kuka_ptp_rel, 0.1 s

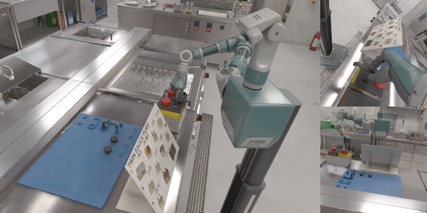R joints 65 128 -85 126 131 -61 -86, 208 -391 209, -1 -5 -100, 39 92 -5, 13, tips 15 32 125, 23 60 125, 6 61 126, -10 42 56, -22 41 51. Torso joints 838. Base. Camera 475 683 892, -12 -82 -57, -99 10 8

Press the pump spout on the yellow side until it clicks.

GRIP(20.7)
SET_ring({ring_x 0.0, ring_y -1.0, ring_z 1.0})
SET_little({little_x 0.5, little_y -1.6, little_z 4.6})
